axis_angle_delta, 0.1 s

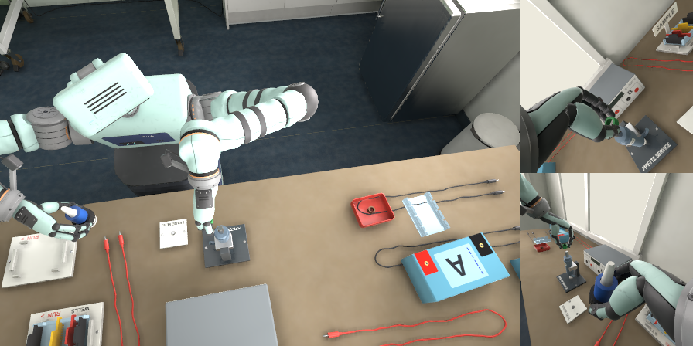R 468 -61 246, -30 54 -78, 88 48 0, 37, tips 13 14 105, 18 63 105, 4 64 106. L 497 206 221, -1 -1 -100, -100 2 1, 14, tips 13 -24 105, 19 -49 106, 3 -52 105. Base. Camera 723 285 875, -45 8 -89, 12 99 3

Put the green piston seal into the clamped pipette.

right position: 0.0 0.0 0.0; rotation: -0.96 0.21 0.17 0.1; gripper: 2.2; thumb: 0.0 0.8 -0.1; index: -0.1 -0.4 0.0; middle: 0.0 -0.3 0.0
left position: 0.8 2.3 -1.0; rotation: 0.93 -0.37 -0.06 0.4; gripper: 0.0; thumb: 0.1 -1.1 -0.3; index: -0.1 0.7 -0.3; middle: 0.0 0.4 -0.1
base: 0.0 0.0 0.0
